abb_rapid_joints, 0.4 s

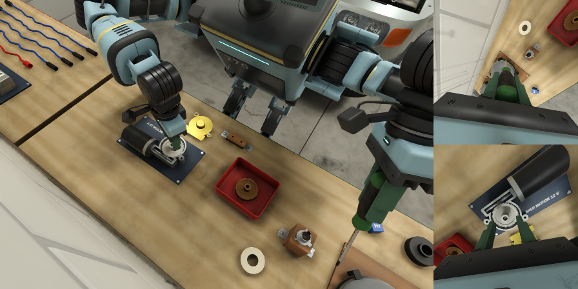R joints 141 17 -98 97 -74 86 -81, 485 -29 928, 1 -1 -100, -36 -93 0, 44. L joints 161 65 -88 106 89 -109 146, 489 407 1142, 43 20 -88, -83 -28 -48, 29. Torso joints 322. Base. Camera 725 272 1494, -45 -28 -85, -57 82 3
T_ROB_R: MoveAbsJ [140.8,17.0,-98.4,96.7,-73.7,85.6,-81.1], vmax, fine, tool0;
T_ROB_R: g_MoveTo 44.5;
T_ROB_L: MoveAbsJ [161.1,65.3,-87.9,106.0,89.4,-108.9,146.1], vmax, fine, tool0;
T_ROB_L: g_MoveTo 29.2;
Set_torso [322.5];
Set_base [0.0,0.0,0.0];

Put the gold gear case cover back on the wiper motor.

T_ROB_R: MoveAbsJ [145.2,18.4,-95.8,112.5,-70.0,84.0,-67.7], vmax, fine, tool0;
T_ROB_L: g_MoveTo 0.4;
